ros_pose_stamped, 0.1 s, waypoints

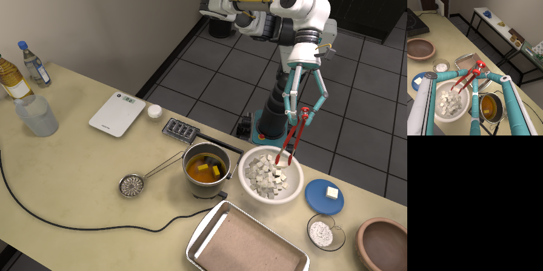R 710 -88 427, 76 7 -65, 9 -100 0, 11, tips 0 -27 198, 4 2 198, -4 3 199. Base. Camera 1233 -253 1040, -57 -9 -82, -20 98 3
pose: {position: {x: 0.7096, y: -0.0881, z: 0.4266}, orientation: {x: -0.906, y: -0.041, z: -0.420, w: 0.021}}
gripper: {position: 0.0111}
thumb: {thumb_x: 0.0000, thumb_y: -0.0268, thumb_z: 0.1984}
index: {index_x: 0.0039, index_y: 0.0023, index_z: 0.1981}
middle: {middle_x: -0.0036, middle_y: 0.0027, middle_z: 0.1992}
base: {forward: 0.0000, left: 0.0000, turn_left: 0.000}

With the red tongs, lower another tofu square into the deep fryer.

pose: {position: {x: 0.7161, y: -0.1561, z: 0.4397}, orientation: {x: -0.906, y: -0.055, z: -0.420, w: 0.028}}
gripper: {position: 0.0189}
thumb: {thumb_x: 0.0000, thumb_y: -0.0120, thumb_z: 0.1948}
index: {index_x: -0.0149, index_y: -0.0083, index_z: 0.1892}
middle: {middle_x: 0.0172, middle_y: -0.0099, middle_z: 0.1884}
base: {forward: 0.0001, left: 0.0002, turn_left: 0.000}
